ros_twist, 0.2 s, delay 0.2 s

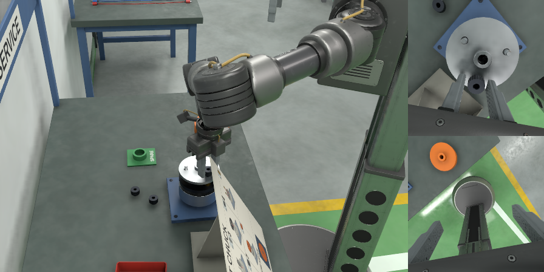R 300 -101 410, 0 0 -100, 0 -100 0, 110. L 362 371 143, 0 0 -100, -54 -84 0, 33. Base. Camera 130 1256 957, 21 -76 -61, -96 -29 3

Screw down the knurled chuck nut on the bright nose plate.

right_twist: {linear: {x: 0.000, y: 0.000, z: 0.000}, angular: {x: 0.00, y: 0.00, z: 0.00}}
right_gripper: {position: 0.110}
left_twist: {linear: {x: -0.003, y: -0.002, z: -0.001}, angular: {x: 0.00, y: 0.00, z: 2.14}}
left_gripper: {position: 0.033}
cmd_vel: {linear: {x: 0.000, y: 0.000}, angular: {z: 0.00}}
